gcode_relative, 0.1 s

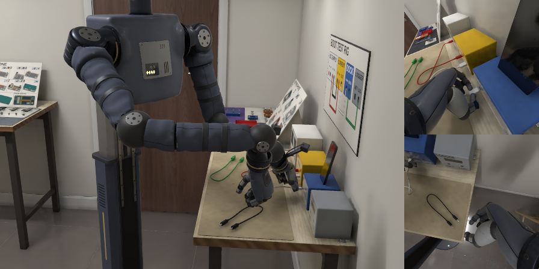R 508 -27 152, -75 4 -66, 64 30 -71, 10, tips 15 29 124, 15 65 125, 6 44 74, -10 40 66, -21 39 60. L 464 341 29, 34 19 -92, 52 -86 2, 3, tips 20 -34 106, 18 -57 108, 7 -45 63, -10 -43 55, -22 -42 51. Base. Camera 1165 -930 685, -64 70 -30, 74 67 1

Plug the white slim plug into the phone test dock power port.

T1 G91 G1 X0.0 Y0.0 Z0.0 A0.0 B0.0 C0.0 S10.5
T2 G91 G1 X1.5 Y0.5 Z-0.3 A0.0 B0.0 C0.0 S0.0
